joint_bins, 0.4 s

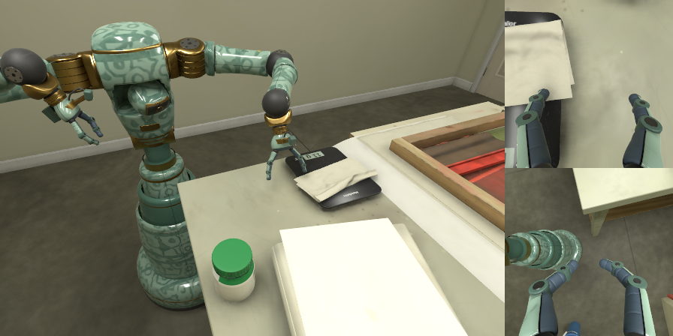R joints 103 60 -75 127 110 -80 79, 329 -101 1021, 8 41 -91, 99 -17 0, 22, tips 0 -17 97, 0 16 96. L joints 78 74 -77 107 68 -62 124, 459 304 898, 50 -2 -87, -5 -100 0, 83, tips 0 48 96, 0 -47 97. Torso joints 321. Camera 949 43 1332, -75 26 -60, 35 94 -2

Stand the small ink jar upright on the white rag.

128 128 128 128 128 128 128 68 128 128 128 128 128 128 128 128 128 128 128 128 128 255 128 128 128 128 128 128 128
